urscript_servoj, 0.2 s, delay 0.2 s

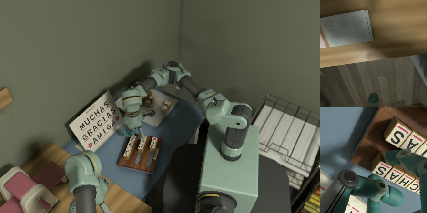R joints 84 48 -78 119 -134 122 118, 435 -221 59, 2 -1 -100, 0 100 -1, 35, tips 0 27 106, 22 13 147, -21 12 146. L joints 126 47 -100 111 -102 120 -67, 412 226 248, 0 0 -100, 0 -100 0, 142, tips 0 82 147, 71 -41 147, -71 -41 147. Torso joints 256. Base. Camera 119 580 1161, 16 -66 -73, -97 -23 0
servoj([1.4594, 0.8347, -1.3619, 2.0744, -2.3369, 2.1340, 2.0610]) # right
rq_move(192) # right
set_thumb([0.000, 0.027, 0.106]) # right
set_index([0.022, 0.013, 0.147]) # right
set_middle([-0.021, 0.012, 0.146]) # right
servoj([2.2011, 0.8120, -1.7380, 1.9366, -1.7803, 2.0922, -1.1638]) # left
rq_move(0) # left
set_thumb([0.000, 0.082, 0.147]) # left
set_index([0.071, -0.041, 0.147]) # left
set_middle([-0.071, -0.041, 0.147]) # left
set_torso([0.256])
set_base([0.000, 0.000, 0.0000])

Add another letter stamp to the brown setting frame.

servoj([1.5240, 0.9741, -1.3576, 2.1285, -2.2731, 2.1534, 1.9042]) # right
rq_move(193) # right
set_thumb([0.000, 0.027, 0.105]) # right
set_index([0.022, 0.013, 0.146]) # right
servoj([2.2015, 0.8116, -1.7375, 1.9374, -1.7800, 2.0923, -1.1626]) # left
set_base([0.000, 0.000, 0.0001])
